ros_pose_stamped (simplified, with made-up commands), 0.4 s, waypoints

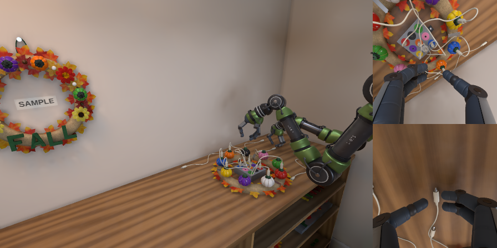R 665 -131 29, 3 0 -100, -100 6 -3, 23, tips 0 -20 129, 12 19 131, -12 19 131. L 569 286 233, 33 -1 -94, 67 71 23, 29, tips 0 24 145, 12 -23 147, -12 -23 147. Base. Camera -89 1071 630, 81 -50 -31, -53 -85 -3
right_pose: {position: {x: 0.6648, y: -0.1312, z: 0.0291}, orientation: {x: -0.687, y: 0.727, z: -0.012, w: 0.011}}
right_gripper: {position: 0.0227}
right_thumb: {thumb_x: 0.0000, thumb_y: -0.0205, thumb_z: 0.1291}
right_index: {index_x: 0.0115, index_y: 0.0193, index_z: 0.1308}
right_middle: {middle_x: -0.0115, middle_y: 0.0193, middle_z: 0.1305}
left_pose: {position: {x: 0.5688, y: 0.2859, z: 0.2333}, orientation: {x: 0.375, y: 0.912, z: 0.060, w: 0.155}}
left_gripper: {position: 0.0295}
left_thumb: {thumb_x: 0.0000, thumb_y: 0.0239, thumb_z: 0.1454}
left_index: {index_x: 0.0115, index_y: -0.0225, index_z: 0.1467}
left_middle: {middle_x: -0.0115, middle_y: -0.0228, middle_z: 0.1469}
base: {forward: 0.0000, left: 0.0000, turn_left: 0.000}

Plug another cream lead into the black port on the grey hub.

right_pose: {position: {x: 0.6642, y: -0.1322, z: -0.0044}, orientation: {x: -0.687, y: 0.726, z: -0.012, w: 0.012}}
right_gripper: {position: 0.0226}
right_thumb: {thumb_x: 0.0000, thumb_y: -0.0210, thumb_z: 0.1292}
right_index: {index_x: 0.0115, index_y: 0.0194, index_z: 0.1307}
right_middle: {middle_x: -0.0115, middle_y: 0.0198, middle_z: 0.1306}
left_pose: {position: {x: 0.5691, y: 0.2859, z: 0.2334}, orientation: {x: 0.375, y: 0.912, z: 0.060, w: 0.156}}
left_thumb: {thumb_x: 0.0000, thumb_y: 0.0240, thumb_z: 0.1458}
left_index: {index_x: 0.0115, index_y: -0.0224, index_z: 0.1468}
left_middle: {middle_x: -0.0115, middle_y: -0.0227, middle_z: 0.1469}
base: {forward: -0.0001, left: 0.0000, turn_left: 0.000}
